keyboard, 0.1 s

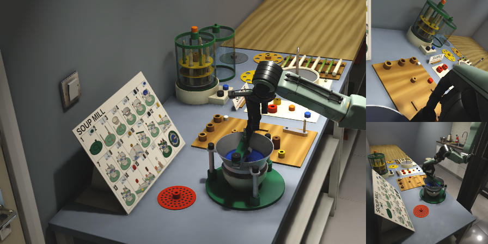R 167 895 1545, -1 100 3, -2 -3 100, 10, tips 22 36 128, 24 76 130, 8 53 77, -13 51 68. Base. Camera 1059, -3 49 87, 100 6 0

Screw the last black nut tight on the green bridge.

> r1 s1 e7 x10
